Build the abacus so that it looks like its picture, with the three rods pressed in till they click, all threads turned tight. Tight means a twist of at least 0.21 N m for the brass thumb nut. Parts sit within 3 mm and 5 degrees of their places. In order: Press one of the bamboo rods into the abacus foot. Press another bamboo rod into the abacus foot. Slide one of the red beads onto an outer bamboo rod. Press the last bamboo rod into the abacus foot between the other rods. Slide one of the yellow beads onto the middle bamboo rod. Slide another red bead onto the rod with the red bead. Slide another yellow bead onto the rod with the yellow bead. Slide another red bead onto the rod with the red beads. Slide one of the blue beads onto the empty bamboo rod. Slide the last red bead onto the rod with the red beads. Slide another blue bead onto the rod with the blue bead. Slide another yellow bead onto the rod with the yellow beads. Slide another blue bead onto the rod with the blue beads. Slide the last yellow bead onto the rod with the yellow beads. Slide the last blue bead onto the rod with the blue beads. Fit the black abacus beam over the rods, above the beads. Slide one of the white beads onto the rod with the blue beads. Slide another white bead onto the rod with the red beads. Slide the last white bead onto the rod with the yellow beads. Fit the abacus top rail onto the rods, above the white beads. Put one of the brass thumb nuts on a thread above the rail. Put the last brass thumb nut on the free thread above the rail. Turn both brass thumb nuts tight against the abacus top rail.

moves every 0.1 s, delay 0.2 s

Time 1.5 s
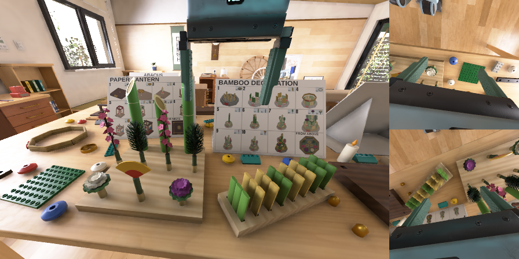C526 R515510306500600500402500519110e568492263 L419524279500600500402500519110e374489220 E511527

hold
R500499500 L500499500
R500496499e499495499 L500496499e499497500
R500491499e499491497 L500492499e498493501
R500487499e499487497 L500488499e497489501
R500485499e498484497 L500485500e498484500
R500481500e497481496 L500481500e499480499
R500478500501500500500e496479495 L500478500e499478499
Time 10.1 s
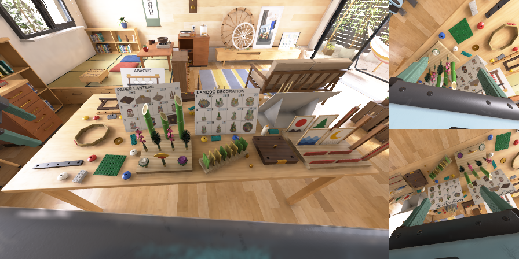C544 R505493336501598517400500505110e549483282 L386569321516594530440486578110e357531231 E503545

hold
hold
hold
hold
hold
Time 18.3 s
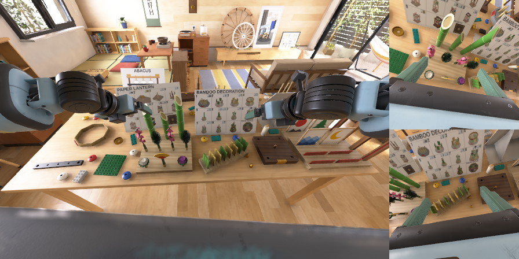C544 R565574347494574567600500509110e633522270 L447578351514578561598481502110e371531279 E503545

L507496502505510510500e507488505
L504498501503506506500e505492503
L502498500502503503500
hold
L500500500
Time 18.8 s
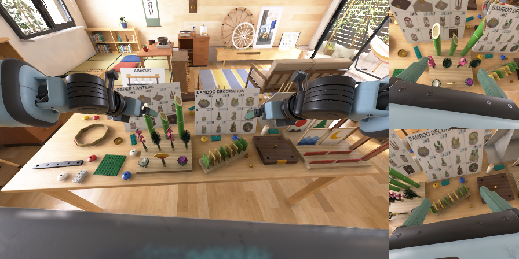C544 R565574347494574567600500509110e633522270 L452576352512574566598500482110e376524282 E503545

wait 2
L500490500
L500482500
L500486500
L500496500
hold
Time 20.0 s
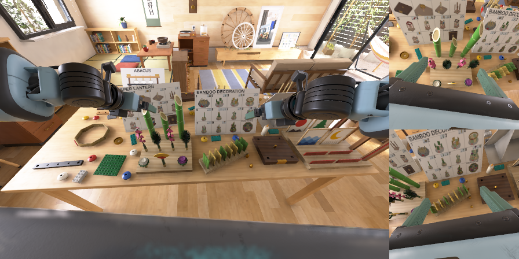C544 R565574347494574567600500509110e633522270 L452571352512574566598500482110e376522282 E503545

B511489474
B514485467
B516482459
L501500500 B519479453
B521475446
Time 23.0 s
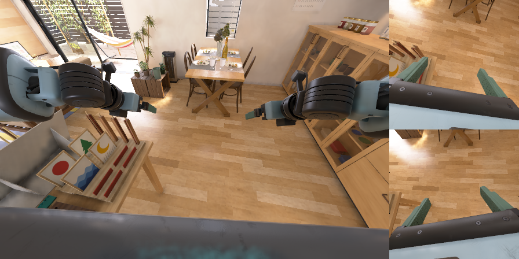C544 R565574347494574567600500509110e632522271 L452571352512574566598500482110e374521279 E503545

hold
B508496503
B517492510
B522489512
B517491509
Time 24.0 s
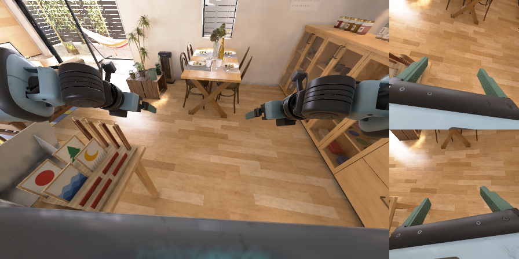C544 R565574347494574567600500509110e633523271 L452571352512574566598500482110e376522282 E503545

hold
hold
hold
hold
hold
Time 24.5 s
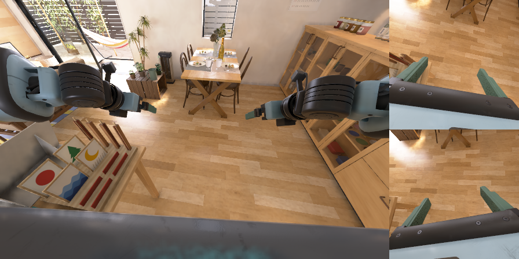C544 R565574347494574567600500509110e633522270 L452571352512574566598500482110e376522282 E503545

B501499501
B505498503
B510496506
B516493509
B522491512
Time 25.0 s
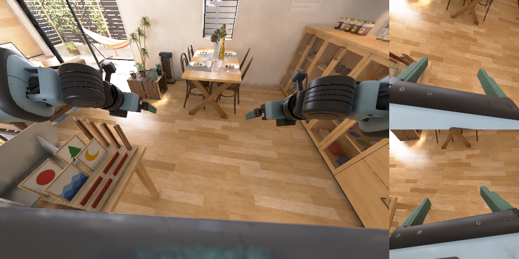C544 R565574347494574567600500509110e633523270 L452571352512574566598500482110e376522282 E503545

B527489514
B532486517
B536484520
B541483523
B545481526
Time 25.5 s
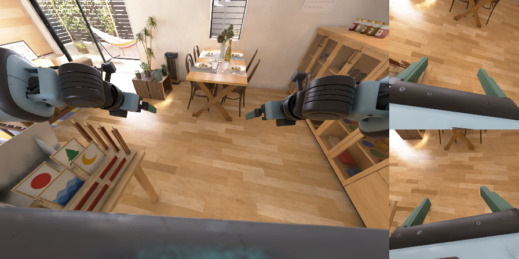C544 R565574347494574567600500509110e633522268 L452571352512574566598500482110e375522281 E503545

B549480528
B553478530
B557477532
B560476533
B563475535
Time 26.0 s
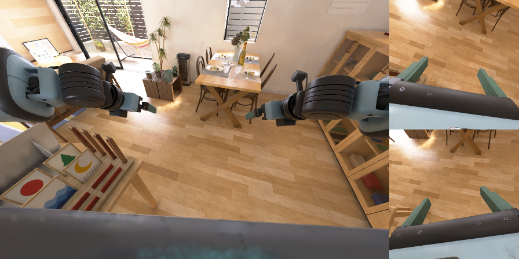C544 R565574347494574567600500509110e632522266 L452571352512574566598500482110e375522281 E503545

B565474536
B566473537
B568472538
B568472538
B569473539
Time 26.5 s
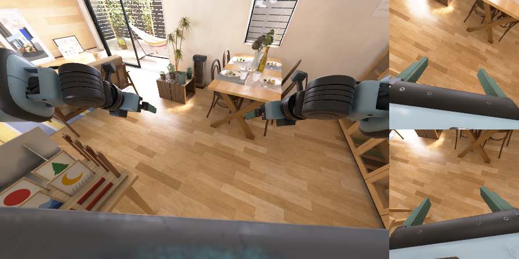C544 R565574347494574567600500509110e632522265 L452571352512574566598500482110e375522280 E503545

B570473539
B569473538
B568472538
B567473538
B565474537
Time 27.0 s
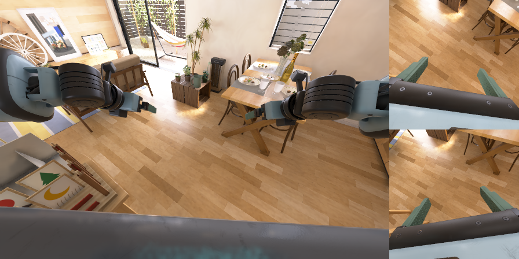C544 R565574347494574567600500509110e633522270 L452571352512574566598500482110e376522281 E503545

B562475535
B560475533
B557476531
B554478530
B550480528
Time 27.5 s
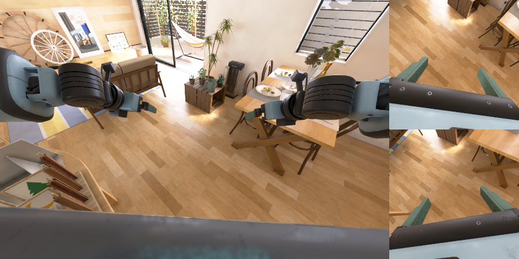C544 R565574347494574567600500509110e632522265 L452571352512574566598500482110e375522280 E503545

B545481526
B541483523
B536485520
B532486518
B527488516
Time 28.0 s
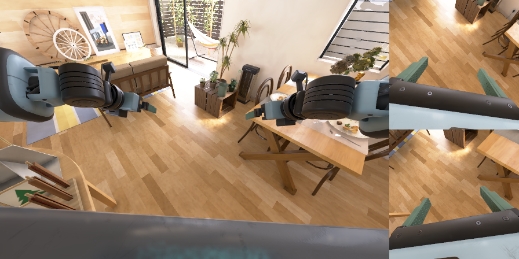C544 R565574347494574567600500509110e632522267 L452571352512574566598500482110e375522280 E503545

B522491513
B517493509
B511495506
B506497503
B503499502
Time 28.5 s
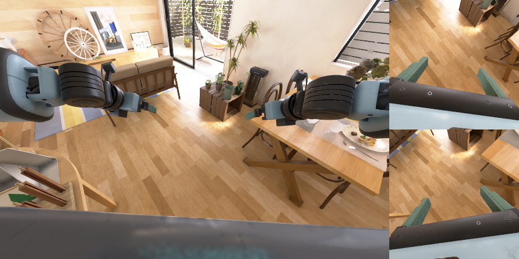C544 R565574347494574567600500509110e633522269 L452571352512574566598500482110e375522281 E503545

B504499504
B509498508
B514496512
B519494516
B524493520
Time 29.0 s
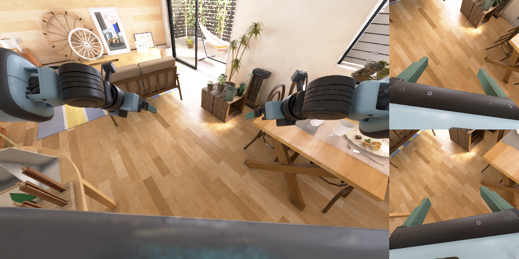C544 R565574347494574567600500509110e633523270 L452571352512574566598500482110e376522282 E503545

B529492524
B533491528
B537490531
B540490534
B544489538
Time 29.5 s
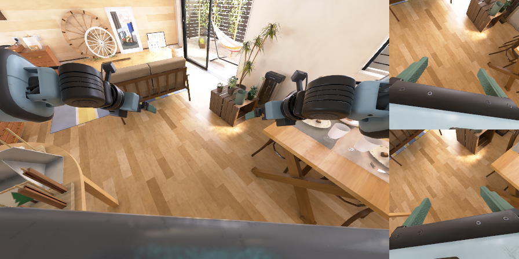C544 R565574347494574567600500509110e633522271 L452571352512574566598500482110e376522282 E503545

B548488542
B552487544
B555486547
B558485549
B562485552
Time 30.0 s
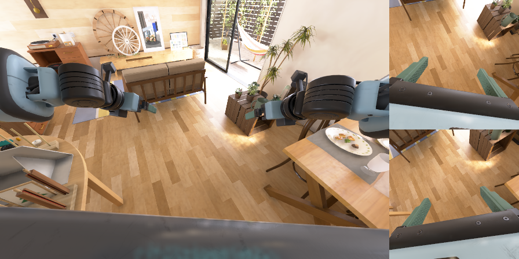C544 R565574347494574567600500509110e633522265 L452571352512574566598500482110e376522281 E503545

B564485554
B566484556
B568484558
B570484559
B571483561
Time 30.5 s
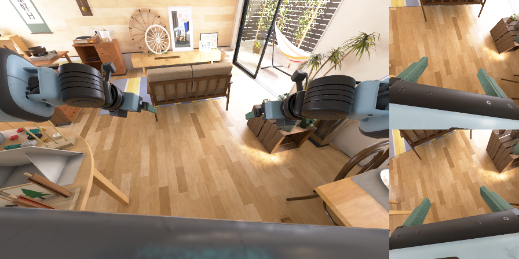C544 R565574347494574567600500509110e633522264 L452571352512574566598500482110e376522281 E503545

B572483561
B573483562
B573483562
B573483563
B574483563
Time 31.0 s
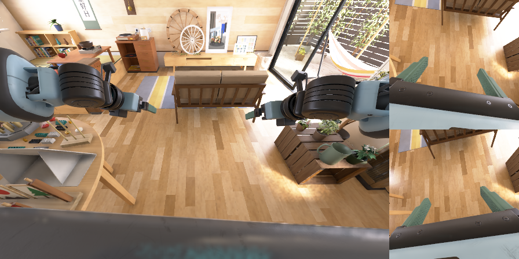C544 R565574347494574567600500509110e632522263 L452571352512574566598500482110e375522281 E503545

B574483563
B572483561
B571483560
B570483559
B568483558
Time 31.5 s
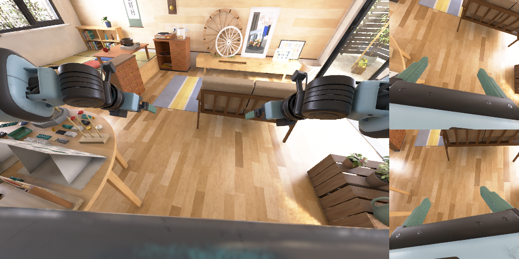C544 R565574347494574567600500509110e632522263 L452571352512574566598500482110e375522280 E503545

B567484557
B564485554
B562485552
B559485550
B555486548
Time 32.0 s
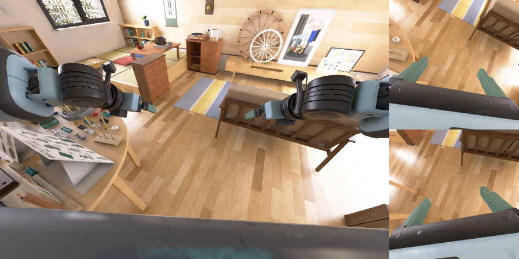C544 R565574347494574567600500509110e632522264 L452571352512574566598500482110e375522281 E503545

B552487545
B549488542
B545489538
B541489535
B536490531
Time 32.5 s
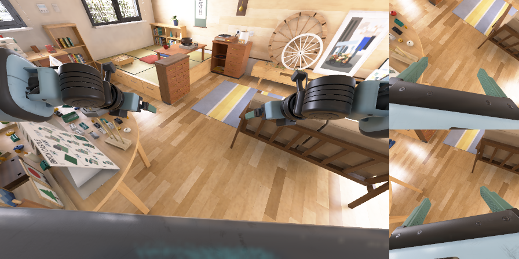C544 R565574347494574567600500509110e633522266 L452571352512574566598500482110e376522281 E503545

B532491528
B528492524
B524493520
B520495517
B515496513
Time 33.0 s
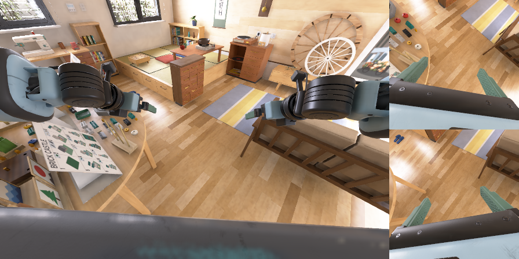C544 R565574347494574567600500509110e633522268 L452571352512574566598500482110e376522281 E503545

B510497509
B505498504
B502499503
B504497509
B509494518
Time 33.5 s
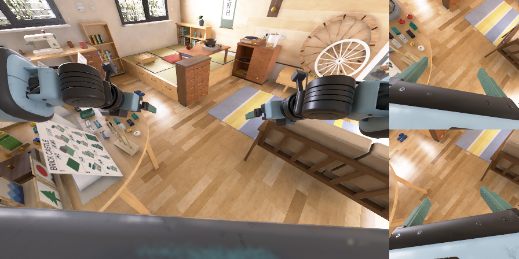C544 R565574347494574567600500509110e633522270 L452571352512574566598500482110e376522281 E503545

B515490528
B520487537
B524484546
B528482554
B531480561
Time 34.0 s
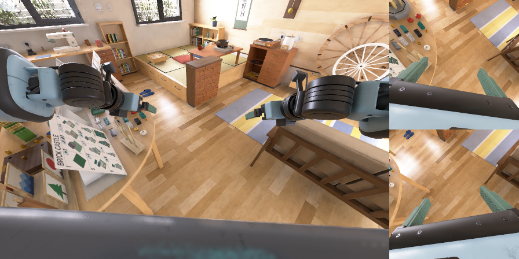C544 R565574347494574567600500509110e633522267 L452571352512574566598500482110e376522283 E503545

B535478567
B538477571
B540475576
B541474579
B542474582
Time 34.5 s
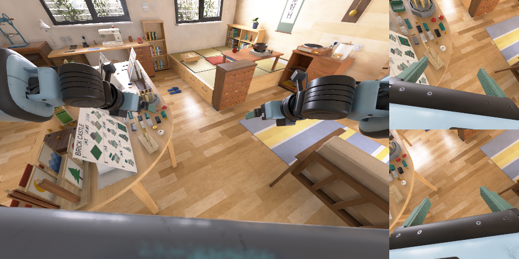C544 R565574347494574567600500509110e632522265 L452571352512574566598500482110e376522283 E503545

B543474581
B543474582
B542475580
B540476576
B538476573
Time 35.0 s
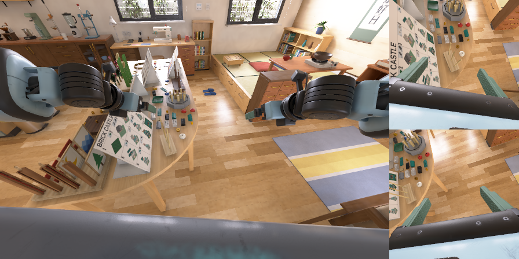C544 R565574347494574567600500509110e632522264 L452571352512574566598500482110e376522283 E503545

B535477569
B532480562
B528482554
B525484547
B520487539
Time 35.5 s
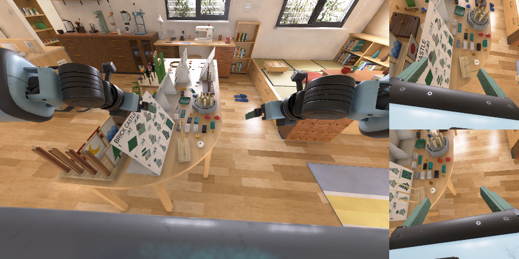C544 R565574347494574567600500509110e632522266 L452571352512574566598500482110e375522283 E503545

B515490530
B510493521
B505496511
hold
hold
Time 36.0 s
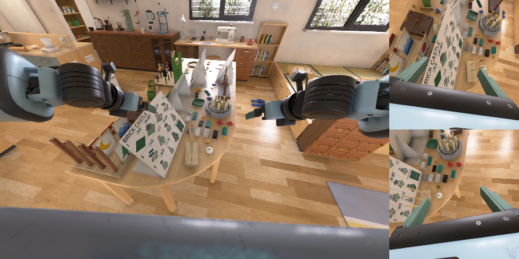C544 R565574347494574567600500509110e633522269 L452571352512574566598500482110e376522282 E503545

hold
hold
hold
hold
hold
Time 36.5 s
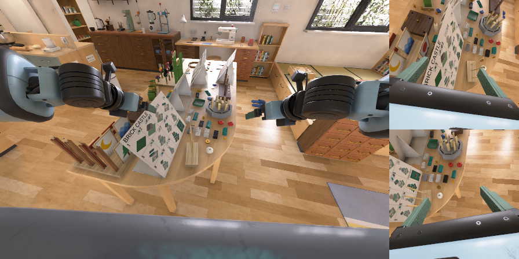C544 R565574347494574567600500509110e633522270 L452571352512574566598500482110e376522282 E503545

hold
L515511509495501501460
L531522517491502502460
L539528521489503503460
L538527521489503503466
L536526520489503503500
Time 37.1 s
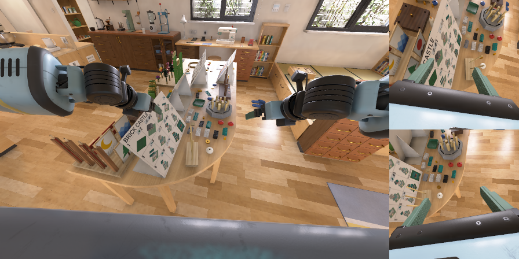C544 R565574347494574567600500509110e633522270 L460577357512580559598500480078e382521289 E503545

L535525519489503503500
L536526519489503503500e547509527
L537526520489503503500e549512524
L536525520489503502500e550517521
L536525520489503502500
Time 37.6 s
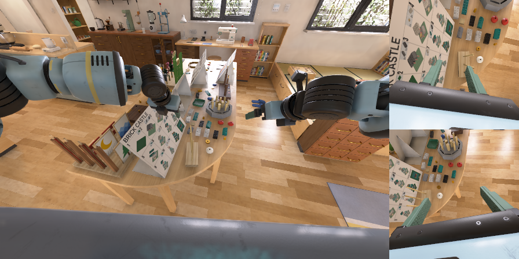C544 R565574347494574567600500509110e633522270 L480591367509591540597501474052e406524306 E503545

L534524519490503503500
L531523518490503503500
L522515512493502501500
L509507505
L500500501501500500500
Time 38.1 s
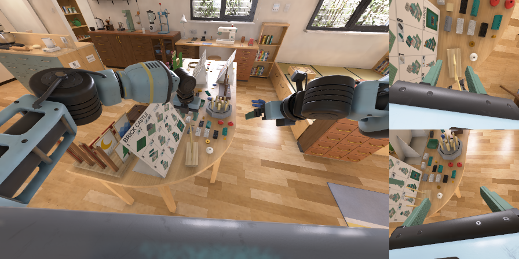C544 R565574347494574567600500509110e633522270 L498604377507598520595500469052e435536315 E503545

L498499500
hold
hold
L499516500500500500486
L498531499
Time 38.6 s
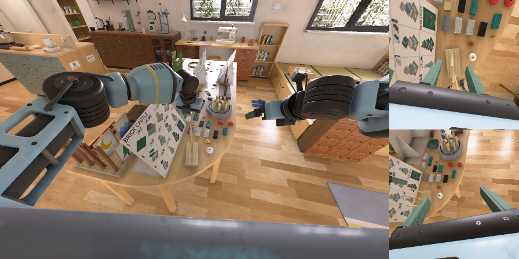C544 R565574347494574567600500509110e633522270 L499605378507598520595500468052e439538316 E503545

L499537498499500501500e505517501
L501532499e507514500
L503532499e507517499
L502528499e506516499
L501518499
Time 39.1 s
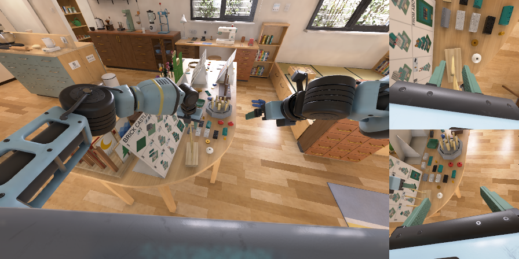C544 R565574346494574567600500509110e633522270 L499620377506598519595500468038e441545315 E503545

L500506500
hold
L500500500500500500462
L500500500
hold
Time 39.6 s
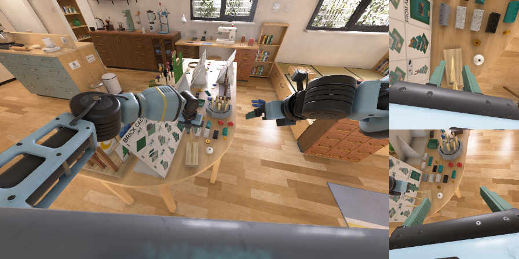C544 R565574347494574567600500509110e633522270 L499627377506598519595500468038e443549315 E503545

hold
hold
hold
hold
hold
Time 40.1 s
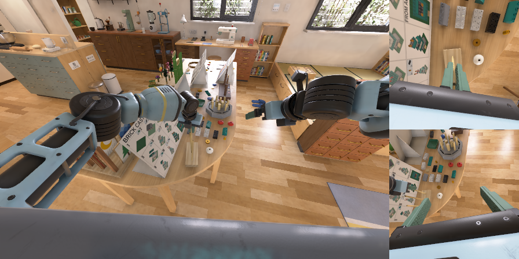C544 R565574347494574567600500509110e633522270 L499627377506598519595500468007e443549315 E503545

L500476499
R496502500499500500460 L498454497501500500500
R478509502495499499460 L490447491503499499500
R459520504491498499460 L480457483504499499500e461464496
R448524506489497498460 L472462478505499498500e454464491
R447524505489497498473 L468464475505498498500e450468487
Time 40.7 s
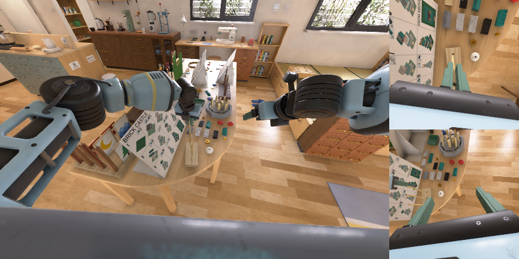C544 R561576347494576564600500510093e630522274 L497612375506597521595501469007e435540316 E503545

R448524504489498498500 L468464473506498498500e451472483
R449525504488498499500 L468465471506498498500e453476480
R449521505489497499500 L468462472506498498500e454476475
R449524504488497499500 L467465472506498498500e457480473
R448524504488497498500 L467464473506498498500
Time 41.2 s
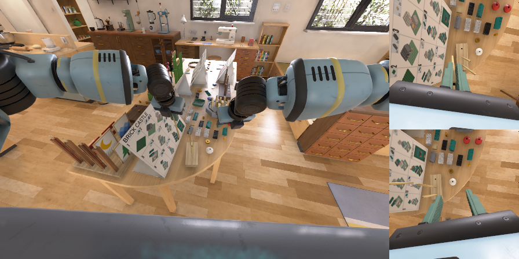C544 R531590350494589545599499515051e605521296 L480590360509594534596501472007e410523308 E503545

R449523504489498498500 L467464473506498498500
R449523504489498499500 L467465473506498498500
R452521504490498499500 L466464472507498499500
R470513502494498499500e466512505 L467464472507498499500
R490504501498499500500e488501501 L470466474506498498500
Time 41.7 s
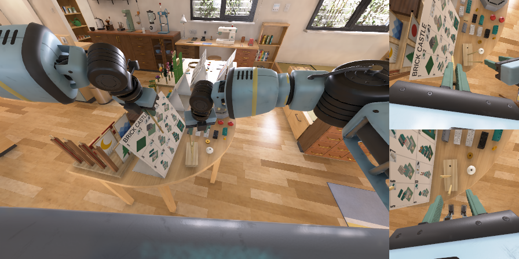C544 R504603353496597524598500519051e577530308 L462571346511588546597500476007e387516291 E503545

L481478484
L494492495
L500500501
hold
hold
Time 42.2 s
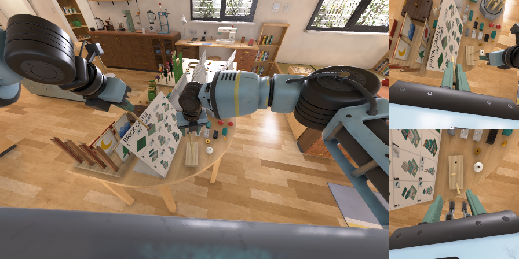C544 R499605353496598520598500520051e568533309 L452559337512585552598500478007e374516277 E503545

hold
hold
R500500500 L500500500
hold
hold
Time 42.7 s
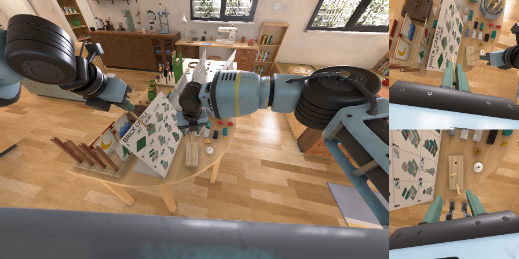C544 R499605353496598520598500520051e568533309 L452559337512585552598500478007e375515277 E503545

R504515498502500500486
R508530496504500501500
R506536497503500501500 L500500500
R500532499
R497533500
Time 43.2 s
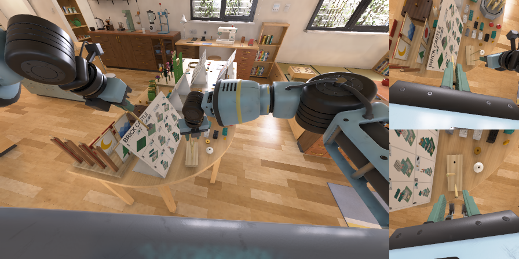C544 R501613352495597523598500520037e570536309 L452559337512585552598500478007e375515277 E503545

R496531500e491516501
R498519500
hold
hold
R500500500500500500462
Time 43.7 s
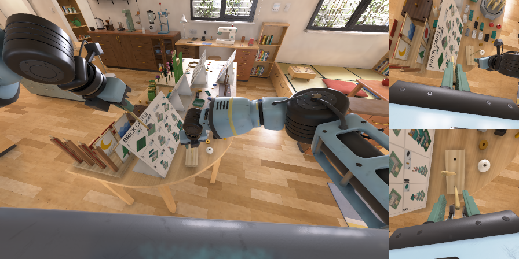C544 R500627352495597524598500520037e567544310 L452559337512585552598500478007e375515276 E503545

hold
hold
hold
hold
hold
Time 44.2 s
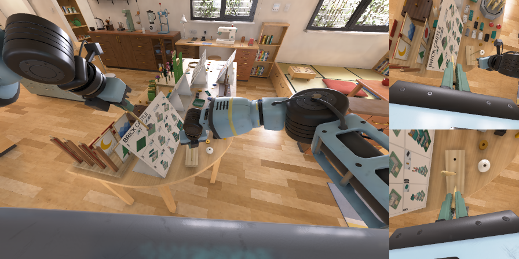C544 R500627352495597524598500520007e567544310 L452559337512585552598500478007e374515276 E503545

hold
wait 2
R501477500
R503455499501500500500
R512448496502500500500
R523455492503501500500e529467493
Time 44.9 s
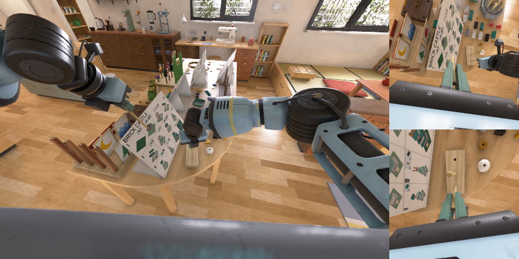C544 R500623352495597524598500520007e568542310 L452559337512585552598500478007e374515276 E503545

R533459491504502500500e536467490
R538461489505502500500e541470486
R540464488505501501500e544475483
R539462488505501501500
R539463488504501501500
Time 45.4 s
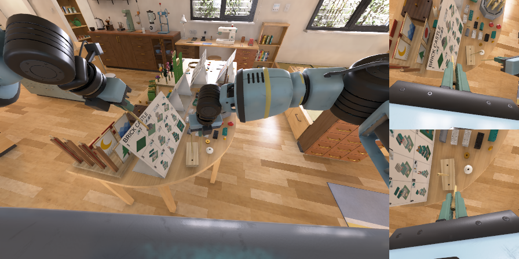C544 R513599348495595531598499518007e584526305 L452559337512585552598500478007e374516277 E503545

R539461488505502500500
R540463488505502500500
R539463488505501500500e538485468
R539462488505501501500e537487465
R539462488505502501500e534490464
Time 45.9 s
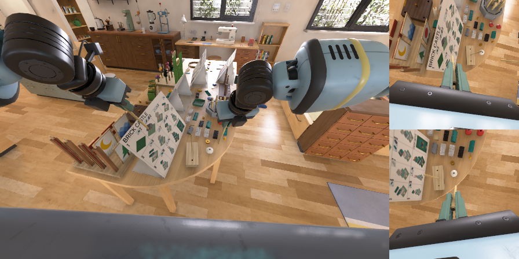C544 R534579341494591540599499516007e607515292 L452559337512585552598500478007e374515276 E503545

R539464488504502500500
R539462488505501500500
R539462488505501500500
R537465489505502501500
R523478493
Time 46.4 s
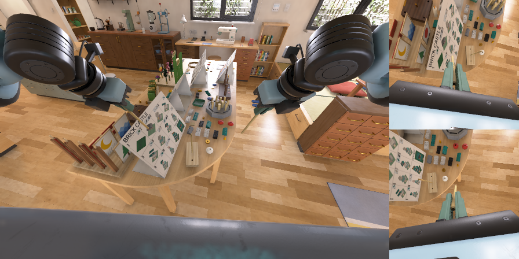C544 R555558335494587549599499514007e626511273 L452559337512585552598500478007e374516277 E503545

hold
hold
hold
hold
hold
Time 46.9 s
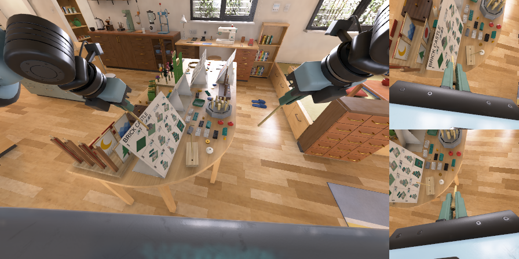C544 R565549331494585553599500512007e633513263 L452559337511585552598500478007e374515277 E503545

B501498497
B504494489
B509487478
B515480467
B519474457
